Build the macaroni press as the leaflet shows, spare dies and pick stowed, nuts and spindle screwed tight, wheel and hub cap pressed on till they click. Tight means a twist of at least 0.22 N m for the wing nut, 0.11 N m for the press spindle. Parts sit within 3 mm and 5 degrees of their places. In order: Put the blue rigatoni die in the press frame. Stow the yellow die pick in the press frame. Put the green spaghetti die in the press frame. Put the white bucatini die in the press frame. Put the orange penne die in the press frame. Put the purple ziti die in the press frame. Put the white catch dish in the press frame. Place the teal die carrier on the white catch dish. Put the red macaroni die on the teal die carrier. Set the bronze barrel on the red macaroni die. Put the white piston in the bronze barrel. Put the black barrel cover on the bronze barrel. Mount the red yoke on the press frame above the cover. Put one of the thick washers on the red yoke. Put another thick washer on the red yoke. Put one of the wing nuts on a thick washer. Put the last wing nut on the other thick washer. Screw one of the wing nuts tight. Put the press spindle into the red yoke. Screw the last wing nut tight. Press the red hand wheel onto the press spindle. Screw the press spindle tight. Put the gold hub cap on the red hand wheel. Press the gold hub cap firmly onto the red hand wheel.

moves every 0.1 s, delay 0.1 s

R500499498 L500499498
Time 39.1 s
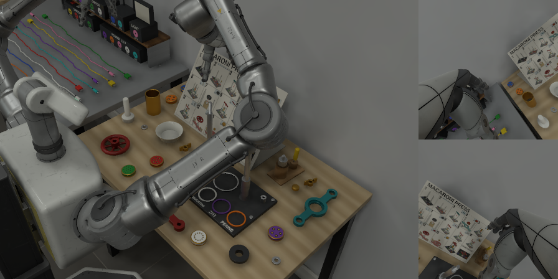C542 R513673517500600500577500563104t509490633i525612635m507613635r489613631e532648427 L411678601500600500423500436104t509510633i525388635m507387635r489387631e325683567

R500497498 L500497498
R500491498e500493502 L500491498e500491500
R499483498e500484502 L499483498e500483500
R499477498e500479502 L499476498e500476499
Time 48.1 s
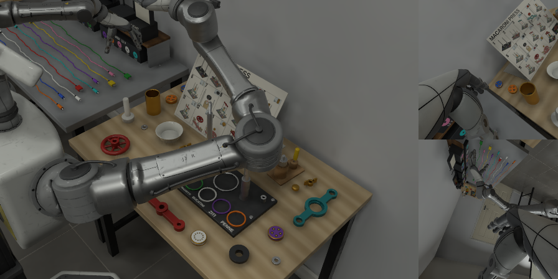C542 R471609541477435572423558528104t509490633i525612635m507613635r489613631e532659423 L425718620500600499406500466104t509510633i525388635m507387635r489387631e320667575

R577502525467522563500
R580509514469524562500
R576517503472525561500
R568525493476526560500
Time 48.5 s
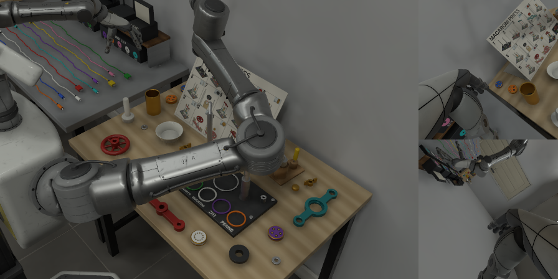C542 R507615550546487588411492545104t509490633i525612635m507613635r489613631e532657418 L425718620500600499406500466104t509510633i525388635m507387635r489387631e320667575

R558531485479527559500
R549534477481528556500e499490491
R539535471483529552500e498486491
R530535466485530548500e499490490
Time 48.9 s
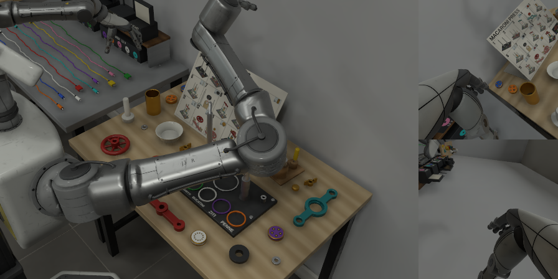C542 R529633541558556559463453580104t509490633i525612635m507613635r489613631e532653414 L425718620500600499406500466104t509510633i525388635m507387635r489387631e320667575

R522533463487530543500
R515529462488530537500
R510525462489529532500
R506522462490527528500
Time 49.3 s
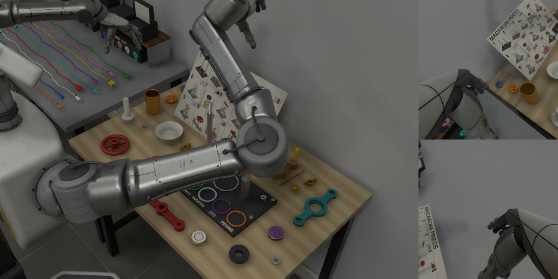C542 R536648524533591526526465590104t509490633i525612635m506613635r489613631e531650410 L425718620500600499406500466104t509510633i525388635m507387635r489387631e320667575

R503518464490525524500
R501514467491522519500
R500510471492519515500
R499507475493516512500
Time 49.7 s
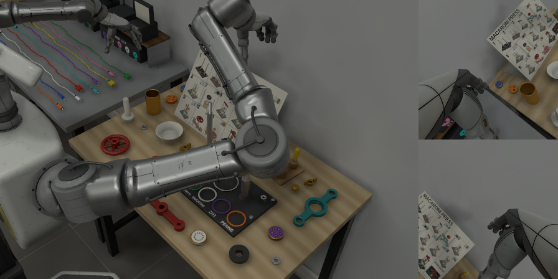C542 R535656510509599507561488578104t509490633i525612635m507613635r489613631e531648407 L425718620500600499406500466104t509510633i525388635m507387635r489387631e320667575

R499505479494513509500
R499503485496510505500
R499501490497506503500
hold
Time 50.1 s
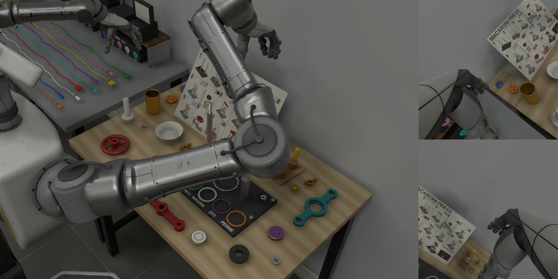C542 R534658503500600500573500568104t509490633i525612635m507613635r489613631e531646405 L425718620500600499406500466104t509510633i525388635m507387635r489387631e320667575

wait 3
R500499498
R500499497
R499499497
hold
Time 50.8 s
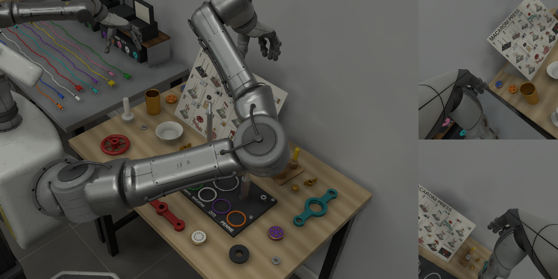C542 R534658503500600500573500568104t509490633i525612635m507613635r489613631e530646405 L425718620500600499406500466104t509510633i525388635m507387635r489387631e320667575

hold
R500499498
hold
Lr499514501
Lr499542493
Li501500500r500565465
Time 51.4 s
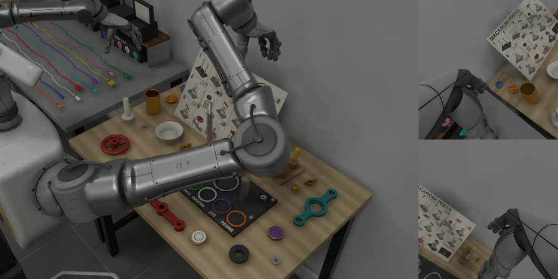C542 R534658503500600500573500568104t509490633i525612635m507613635r489613631e530646405 L425718620500600499406500466104t509510633i525388635m507387635r488396632e320667575

Lr501551445
Lr502525454
hold
Lr501501493
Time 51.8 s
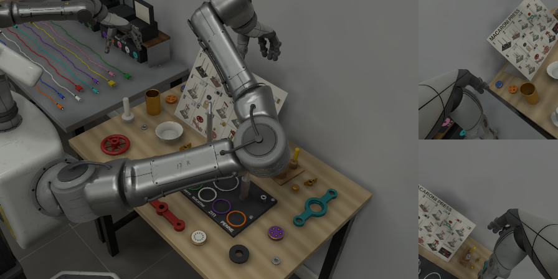C542 R534658503500600500573500568104t509490633i525612635m507613635r489613631e530646405 L425718620500600499406500466104t509510633i526388635m507387635r489457578e320667575

Lt500497501i500501501m500501500r500499495
L506502500t501494501i500505501m500504500
L515508503t501491501i500508501m500508500
L528516507t502490500i500509500m500510500
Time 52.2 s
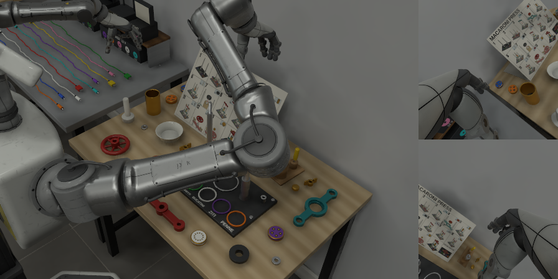C542 R534658503500600500573500568104t509490633i525612635m507613635r489613631e530646405 L426719620500600499406500466098t509505634i526393637m506390635r489456572e323669576

L539523510501500500500t501492499m500510500
L545527512t500498500m500505500
L546528512t500498500i500498499m500504500
L544529512501499500500i500502499e549525508
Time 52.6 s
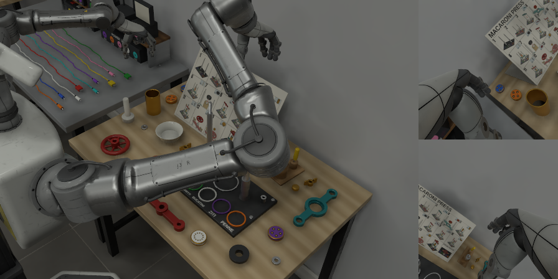C542 R534658503500600500573500568104t509490633i525612635m507613635r489613631e530646405 L443729625500600499406499466081t511498634i526400636m506400635r489456572e341681582

L544529512501498500500t500491500i500502500m500504500r500500499e551522505
L544530512502497499500t500501500i500499500m501500500
L544530512502497499500t500501500i500501500
L543532512501497500500m500499500
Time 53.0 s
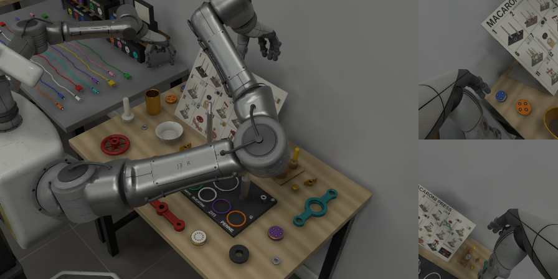C542 R534658503500600500573500568104t509490633i525612635m507613635r489613631e530646405 L462743631500600499407500463076t511494634i526400636m507403635r489456571e362690583

L542533512501496500500r500500501
L538534510502495499500
L532534508502496499500
L520529505502497500500
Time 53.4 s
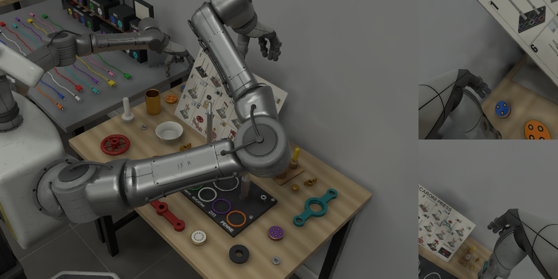C542 R534658503500600500573500568104t509490633i525612635m507613635r489613631e530646405 L479758636500600499409499458077t511495634i525402635m507402635r489456572e385699577

L508521502
L501511500
L498503499501500499500
hold
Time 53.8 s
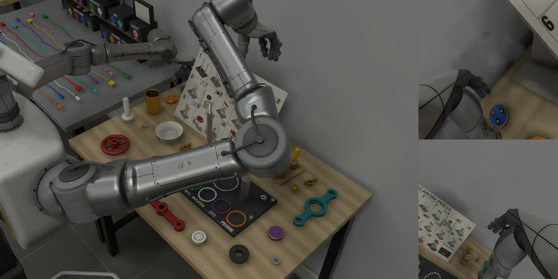C542 R534658503500600500573500568104t509490633i525612635m507613635r489613631e530646405 L483766637499600500410499456077t511495634i525402635m507402635r489456572e390702575

hold
L500504498m500501500
L500510498t500497500i500504500m500504500
L499515498t501496500i500505500m500505500
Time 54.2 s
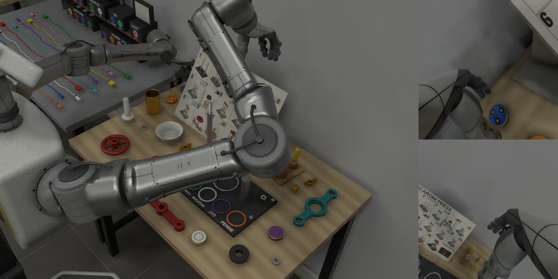C542 R534658503500600500573500568104t509490633i525612635m507613635r489613631e530646405 L484768637500600500410500457077t511495634i525402635m507403635r489456572e391703574

L498516498i500505500m500505500
L498513499t501496500i500505500m500505500
L499508498t501496500i500505500m500505500
L499503498i500505500m500505500
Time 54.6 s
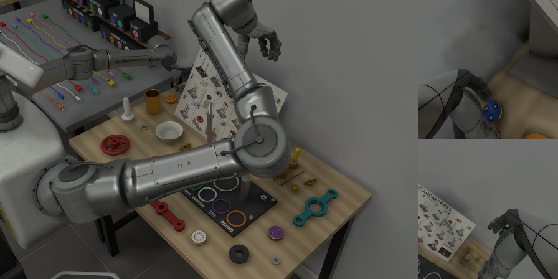C542 R534658503500600500573500568104t509490633i525612635m507613635r489613631e530646405 L484774637500600500410500457065t512491634i525409635m507409635r489456572e393706573

Lt501496500i500505500m500505500
Lt501496500i500505500m500505500
Lt501496500i500505500m500505500
Lt501496500i500505500m500505500
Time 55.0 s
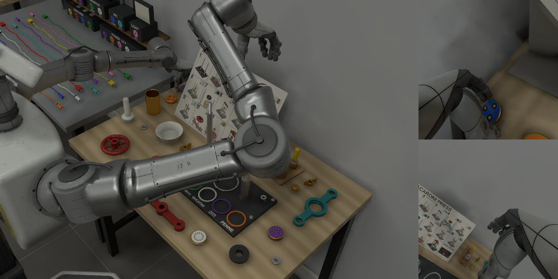C542 R534658502500600500573500568104t509490633i525612635m507613635r489613631e530646405 L484774637500600501410500457057t512487634i526414636m507415635r489456572e393706573

Lt501495500i500505500m500505500
Li500505500m500505500
Lt501495500i500505500m500505500
Lt501495500i500506500m500505500
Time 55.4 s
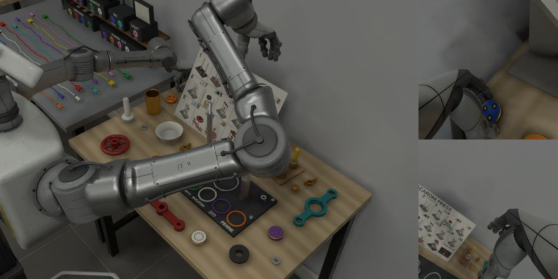C542 R534658503500600500573500568104t509490633i525612635m507613635r489613631e530646405 L484774637500600501410501457048t513484634i526418636m507421635r489456572e393706573

Lt500499500i500506500m500505500
Li500506500m501500500
Li500506500m500499500
Li500507500
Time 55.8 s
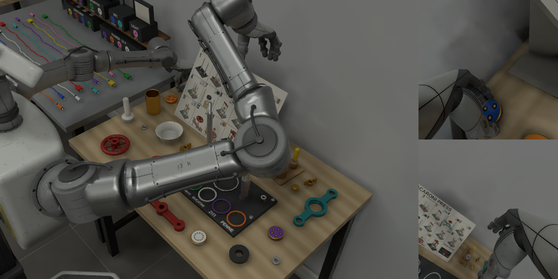C542 R534658503500600500573500568104t509490633i525612635m507613635r489613631e530646405 L484774637500600501410501457045t513484634i526423636m507423636r489456572e393706573

Lt500499500i500504500
Lt501490499i499505498m500505498r500500499
Rr500498500 Lt502481497i499509497m500509497r500500497
Rr499479500 Lt502475496i498512497m500511497
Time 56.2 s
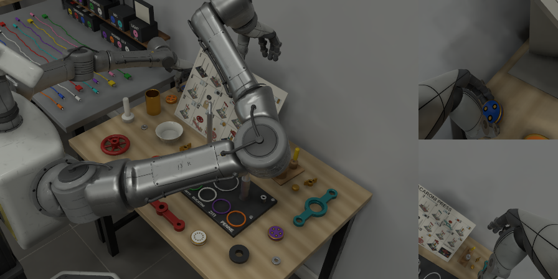C542 R534658503500600500573500568104t509490633i525612635m507613635r489613631e530646405 L484774637501600501410501456043t513483634i526424636m507424635r489456571e393706573

Ri501500500r499445485 Lt502477495r500500497
Rr500437458 Lt502477495i498513497r500500497
Rr501457444 Lt502477495r500500497
Rr502485458 Lt502477496r500500497
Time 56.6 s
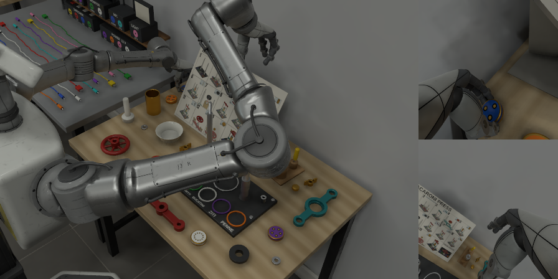C542 R534658503500600500573500568104t509490633i526612635m507613635r488549602e530646405 L484774637500600501410501457041t513482634i526425636m507424635r489456567e393706573

Lt502477496r500499497
Rr501500494 Lt502477496r500499497
R500500500t501504501i500498501m500498500r500500498 L498499498t502477496r500499497
R504508502500499500500t501507501i500494501m500495500 L498492498t502477496r500499497
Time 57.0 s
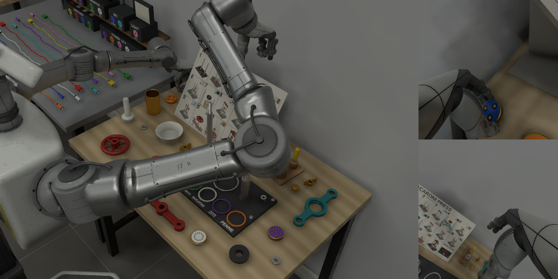C542 R534658503500600500573500568104t509490633i526612635m507613635r490543572e530646405 L484774637500600501410501457041t513482634i526425636m507424635r489455563e393706573

R510517504500497500500t501509500i500491500m500492500 L497482497t502477495e496489505
R518530506501495500500t502510500i500492499m500490500 L492471492500498500500t502477495r500499498
R524540508501493500500t502510500m500489500 L485465483500495500500t501477495r500499499
R526545509500494500500t502510500i500495499m500489500 L477465473500493500500t501477496
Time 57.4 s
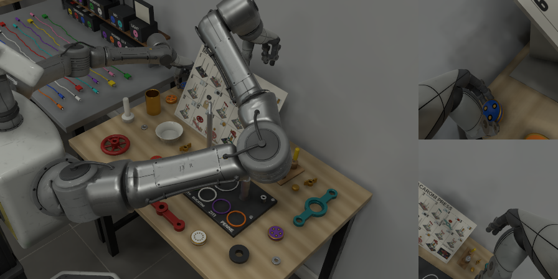C542 R541668505500600500569500572084t511502634i526601636m506603635r489543572e533653404 L481766635500600501411500454041t513482634i526425636m507424635r489454560e382701578

R526545511500495500500t502510500i500493500m500489500 L473466467500493500500t501477496
R525546512501495500500t502511500i500490500m500489500 L472468463499493500500t501477496
R526546511501495499500t502510500i500489500m500489500 L473470459499493500500t501477495
R527546510501495499500t500503500i500489500m500495500 L476475455499495500500t501477495
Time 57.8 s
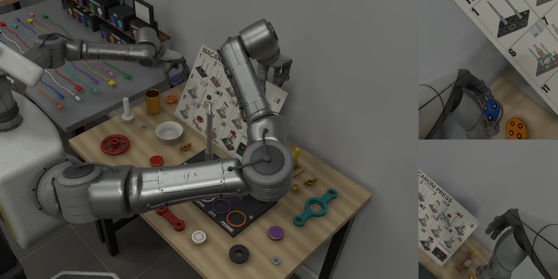C542 R552688511499600500563501578059t513515634i526592635m506588635r489543572e535665405 L470753621500600502416501445041t513482634i526425636m507424635r489454560e361696582

R527547510501495500500t500502500i500495500m500495500 L480478452499497500500t501477495e476490502
R527547510501494500500t500502500i500495500m500496500 L485484449t501477495
R527546510501493499500 L491489447t501477495
R527546509500493499500i500498500m500499500 L498494446498502501500t501477495
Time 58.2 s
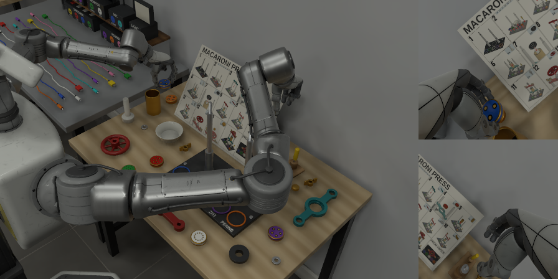C542 R564708515499600500555501583047t513519634i526583635m506581635r489543572e535677408 L463745601501600502419502442041t513482634i526425636m507424635r489454560e351694582

R527547508500492499500t500509499i500495500m500496499r500501498 L504498445499504501500t501477495
R526546508501491500500t500499500i500500501m501500500r500500499e497521516 L509502445499505501500t501477495
R526546507501492500500t500507499i500496499m500497499r500500499e496520519 L513505446499505500500t501477495
R523544506501492499500t499497501i500501500m500502501r500500501e495522521 L516506446499505500500t501477495
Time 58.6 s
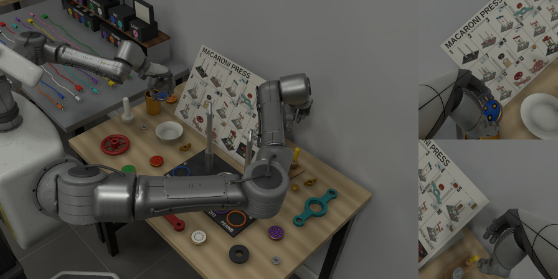C542 R575728519499600500544501590041t514522634i526580636m507579635r489544570e534685414 L465745578500600501416501446041t513482634i526425636m507424635r489454560e356698581

R518543505501493499500r500500501e494522520 L517507447499504500500t501477495
R511531503501496499500 L517507448500503500500t501477495
R503519500t500499500i500501500m500501500 L517507448500503500500t501477495
R499507499 L517507448t501477495e539516490
